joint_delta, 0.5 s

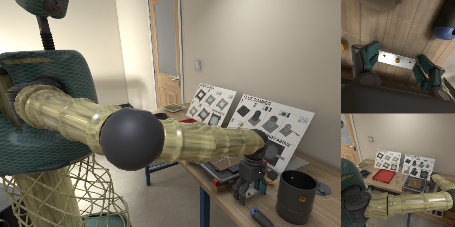R joints 92 45 67 86 -87 -69 107, 829 -311 9, 0 0 -100, -92 -39 0, 94. Torso joints 664. Base. Camera 522 -894 568, 3 94 -33, 100 -5 -6

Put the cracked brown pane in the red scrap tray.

R516504498510508490502510 B500500500
